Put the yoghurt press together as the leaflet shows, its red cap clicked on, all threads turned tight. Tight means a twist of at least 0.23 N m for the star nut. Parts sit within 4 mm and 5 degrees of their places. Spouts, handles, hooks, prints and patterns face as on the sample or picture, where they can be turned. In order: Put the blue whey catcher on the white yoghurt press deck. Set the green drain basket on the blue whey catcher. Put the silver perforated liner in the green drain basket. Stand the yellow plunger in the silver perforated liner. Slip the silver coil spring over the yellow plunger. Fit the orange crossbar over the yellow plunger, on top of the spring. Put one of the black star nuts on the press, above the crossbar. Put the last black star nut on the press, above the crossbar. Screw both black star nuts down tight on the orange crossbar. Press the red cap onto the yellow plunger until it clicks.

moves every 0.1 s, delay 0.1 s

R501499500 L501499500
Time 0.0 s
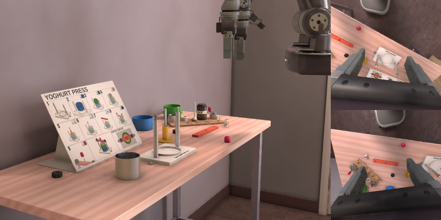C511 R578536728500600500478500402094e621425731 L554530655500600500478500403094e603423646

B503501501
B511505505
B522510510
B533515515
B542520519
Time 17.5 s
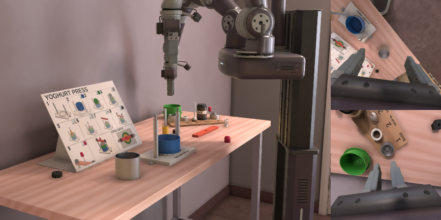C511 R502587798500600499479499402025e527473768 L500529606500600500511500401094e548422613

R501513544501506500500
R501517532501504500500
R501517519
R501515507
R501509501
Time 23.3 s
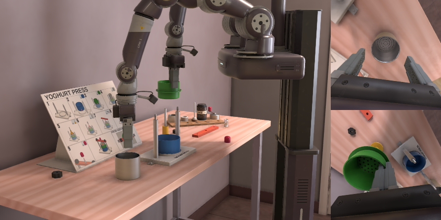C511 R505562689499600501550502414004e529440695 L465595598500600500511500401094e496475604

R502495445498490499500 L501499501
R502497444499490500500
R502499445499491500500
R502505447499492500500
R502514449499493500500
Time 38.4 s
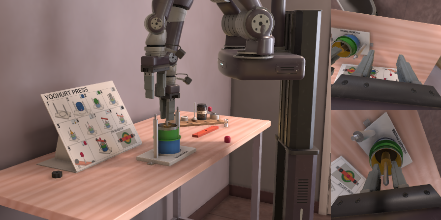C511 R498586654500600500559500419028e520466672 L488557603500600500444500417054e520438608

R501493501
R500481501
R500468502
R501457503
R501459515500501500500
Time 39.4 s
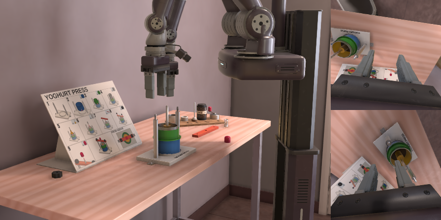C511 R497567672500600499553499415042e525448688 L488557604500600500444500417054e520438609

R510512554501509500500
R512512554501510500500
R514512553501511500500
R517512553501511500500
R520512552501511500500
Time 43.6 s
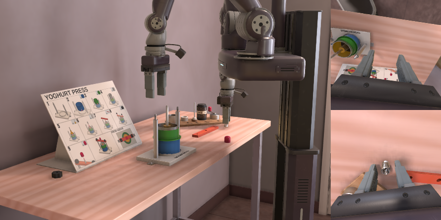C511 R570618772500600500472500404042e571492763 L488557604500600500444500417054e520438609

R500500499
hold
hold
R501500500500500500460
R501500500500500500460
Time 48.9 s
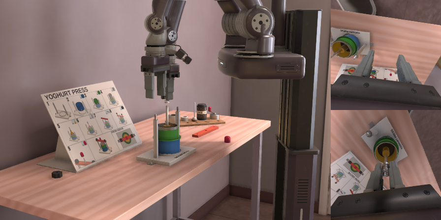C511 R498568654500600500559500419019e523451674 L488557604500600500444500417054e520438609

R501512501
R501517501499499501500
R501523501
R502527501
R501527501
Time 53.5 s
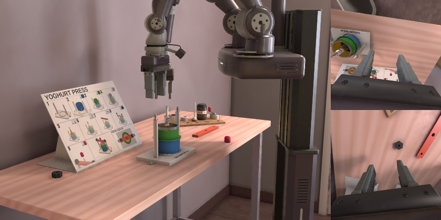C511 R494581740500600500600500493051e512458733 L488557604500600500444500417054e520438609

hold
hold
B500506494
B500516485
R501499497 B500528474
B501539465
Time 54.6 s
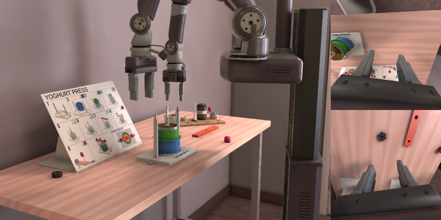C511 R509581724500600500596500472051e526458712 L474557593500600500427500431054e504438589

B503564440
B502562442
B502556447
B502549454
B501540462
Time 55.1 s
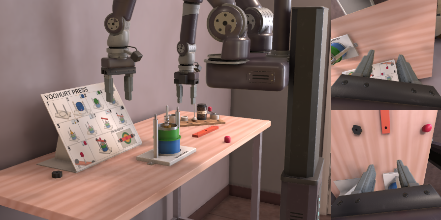C511 R519581707500600500588500453051e533458695 L458557586500600500415500447054e490438578

B501530472
B500520481
hold
hold
hold
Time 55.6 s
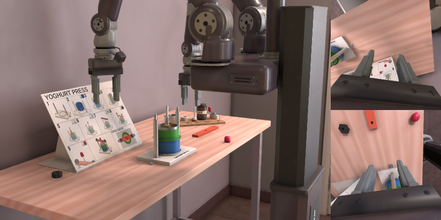C511 R522581699501600500583500445051e536458685 L451558584500600500410500455054e482438573

hold
hold
hold
hold
hold
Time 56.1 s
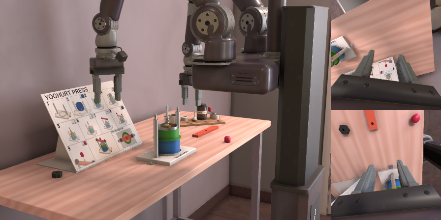C511 R523581700501600500584500445051e536458685 L451557584500600500411500455054e482438573

hold
R505505508
R509510516
R512516525
R515520531
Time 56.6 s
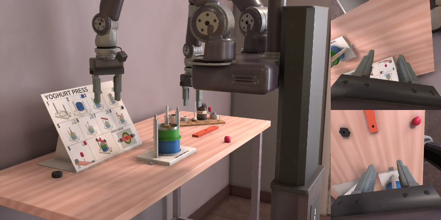C511 R525585705501600500583499445051e538463691 L451557584500600500411500455054e482438573

R517522535
R519524537
R519524537
R519523536
R518523536
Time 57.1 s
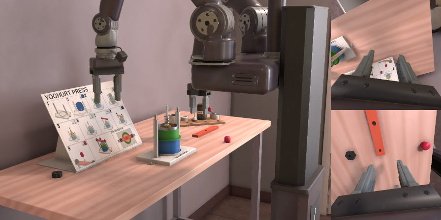C511 R533596723500600499583499445051e544474701 L451557584500600500411500455054e482438573

R517522534
R515519529
R512515524
R509510517
R506506511501501500500
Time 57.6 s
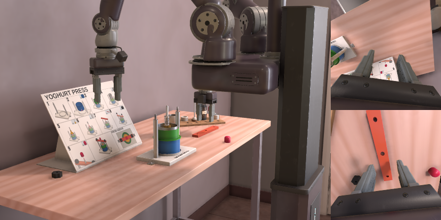C511 R542609741500600499583499445051e553491710 L451557585500600500411500455054e482438573

R503503505
hold
hold
hold
hold
hold
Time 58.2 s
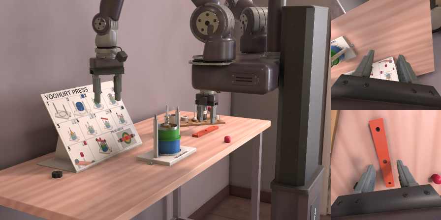C511 R543610743500600500583500444051e554493710 L451557584500600500411500455054e482438573

R500498499
hold
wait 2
R499507499
R498515499
R499520499501499500500
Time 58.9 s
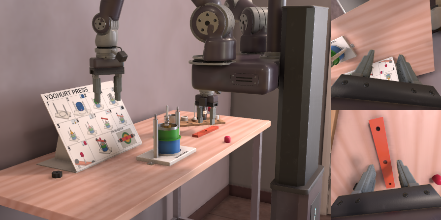C511 R542613743500600500583499444051e553497710 L451557584500600500411500455054e482438573

R499520499
R500517499
R501511499
R501505498
hold
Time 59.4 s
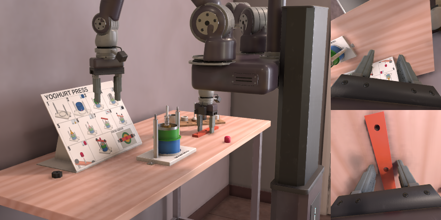C511 R542622744501600500584500445051e553504710 L451557585500600500411500455054e482438573

hold
R500499499500500500460
R500499499500500500460
R500498499500500500460
R500498499500500500490
R500496499500500500490 L499501499
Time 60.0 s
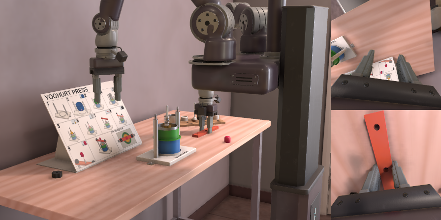C511 R542622743501600500584500445030e553505710 L451557585500600500411500455054e482438573

R500487498500500500490 L494508500500502500500
R499476495 L487516502500504500500
R492468484 L478525505500507500500
R486463472 L471532507500510500500
R483462466 L468536507501512500500
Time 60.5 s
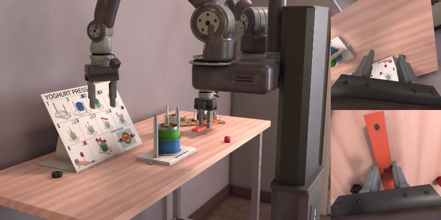C511 R541613741500600501583500445030e551495709 L446564586500600500408500461054e475444575

R483462464 L468536507501513501500
R483461464499499501500 L468537508500514501500
R483461464 L468536509500514501500
R483462464499499500500 L468536509501514502500
R483462465 L468537509501515502500
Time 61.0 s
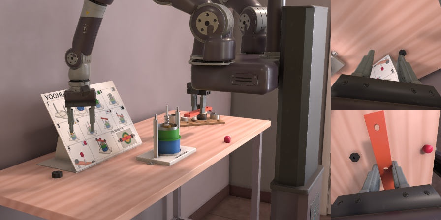C511 R530590720500600501584501446030e542466696 L426587592501600499401501488054e459472580

R483461464 L468536509501514501500
R482462463 L469535508500512501500
R480470460499499500500 L473530507500509501500
R479478456 L478525506501507502500
R478483454499499500500 L484518505501505502500
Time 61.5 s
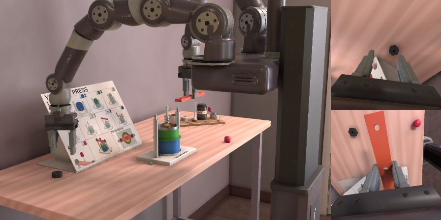C511 R520572700500600501585501447030e537450678 L410606597501600500400501510054e453498581

R477486452 L489511503500503501500
R476491451499499500500 L495505502500502501500
R476495452
R477497452498499501500 L500499500
R478499453
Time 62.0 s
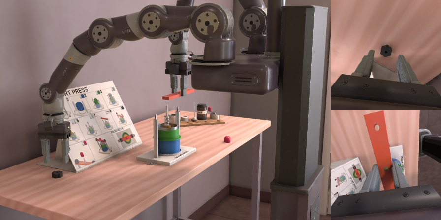C511 R507567674501600501585500448030e528445660 L406611598500600500401500514054e453505581

R481501458499499500500
R484502465
R488502474
R492502483
R497501491
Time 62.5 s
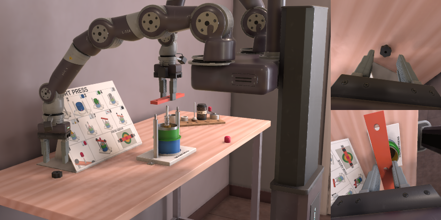C511 R498568655501600501586500449030e522447649 L406611598500600500401500514054e453505581

hold
hold
hold
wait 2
R502499501
hold
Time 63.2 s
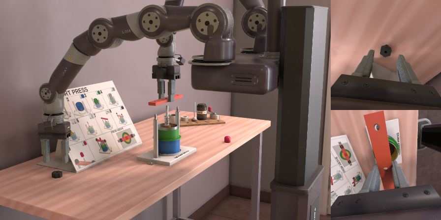C511 R497569654501600500586500449030e522447649 L406611598500600500401500514054e453505581

hold
hold
R502506500500499501500 L502507501
R502512500 L502516503500501500500
R501512500 L502522502
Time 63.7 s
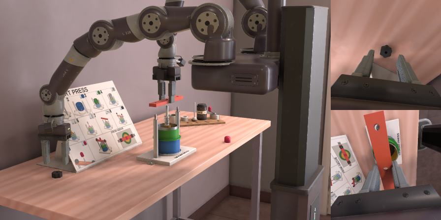C511 R497572654500600500586500450030e521449649 L406615598500600500401500515054e454509581

R501509500 L501522501500501501500
R501510500 L501518500
R502511500 L501512500
R502511500 L501505500
R501510500
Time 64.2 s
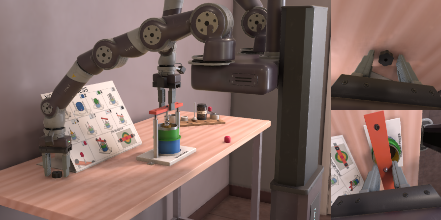C511 R497578654500600500586500450030e517455650 L406623599500600500401500516054e456521581

R501511500
R502511500
R502506500
hold
hold
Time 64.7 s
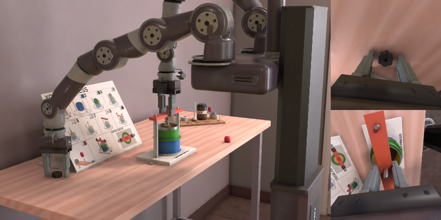C511 R497582654500600500586500449030e515458650 L406623599500600500401500516054e456520581

hold
R501500500
R501500500500500500518 L502499500500500500460
L502499500500500500460
L501499500500500500464
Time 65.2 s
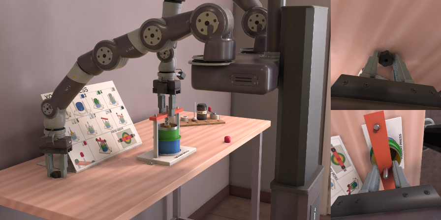C511 R497582654500600500586500449047e515458650 L406623599500600500401500516033e456521581

hold
R501493500 L501493499
R501481500 L501481500
R502469504 L503470500500499500500
R503460510500499500500 L505465499500498500500
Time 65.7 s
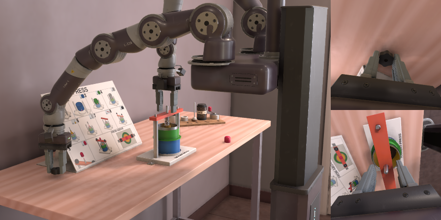C511 R497575655500600500586500450048e519452650 L406617599500600500401500515033e454511581

R504466523 L509468498500494500500
R506484540500498500500 L514477497500488499500
R508501551500497500505 L516487497500484499500
R508512555500496500500 L515493497500483499500
R508517554501495500500 L514496497500482500500
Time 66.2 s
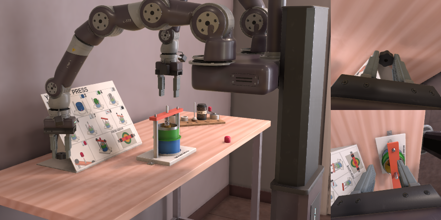C511 R500569676499600499589500454053e526449663 L412606597500600500400500492033e454494582

R508518552501496500500 L513498496500482500500
R508521550501496500500 L513499496500482500500
R508526548501496500500 L514500496500482500500
R508529546502496500500 L514501496500482499500
R507531546502496500500 L514502496500482499500
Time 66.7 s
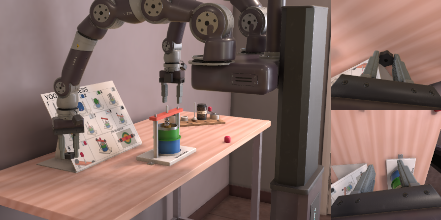C511 R503580700500600499592500461053e527459679 L418606595499600500408499462033e455490582

R507532546501496500500 L513502496500482500500
R507532545501496500500 L514502496500482500500
R507531545501496500500 L515501495500484500500
R507531544501497500500 L515501495500486500500
R507529541502498501500 L512501496500490499500
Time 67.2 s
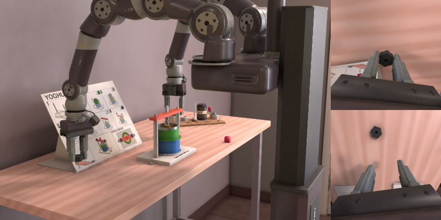C511 R506599728501600499595499468053e530485697 L427608593500600500427500432033e456487582

R506525535502498501500
R505519527 L502500499500499500500
R503514519501499500500
R502508511
R502503504
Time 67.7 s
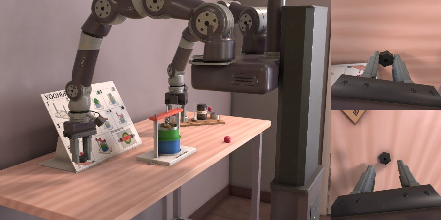C511 R508608741500600499596499471053e534499702 L428608593500600500430500429033e456487582

hold
hold
L500499499
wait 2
R500498499 L500499498
hold
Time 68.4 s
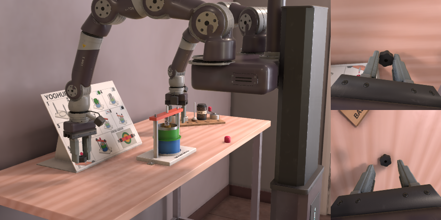C511 R508609742500600500596500471053e534501702 L428608593500600500430500429033e456487582

R500499498 L500499499
hold
hold
R501507500
R501516499
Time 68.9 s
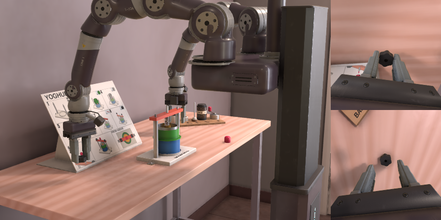C511 R508609741500600500596500471053e534501702 L427608593500600500430500429033e456487582

R500521499
R500521499
R501517499
R501512499
hold
